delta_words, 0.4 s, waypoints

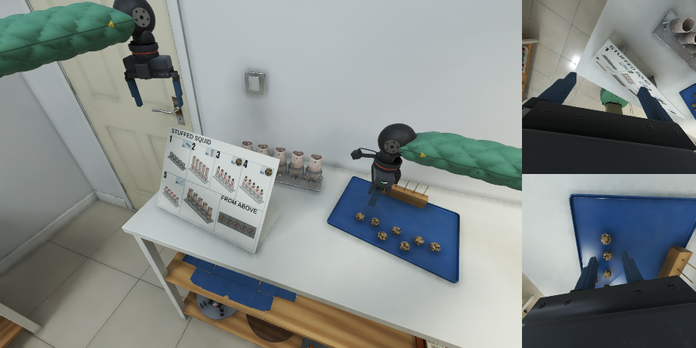R 357 522 524, 0 100 0, 34 0 94, 42. L -298 261 656, 0 100 0, 100 0 0, 110. Base. Camera 636, 0 63 77, 100 0 0

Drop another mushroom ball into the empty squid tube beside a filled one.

R right 28 down 43 near 23 tipaway 0 open 3 L right 1 B500500500
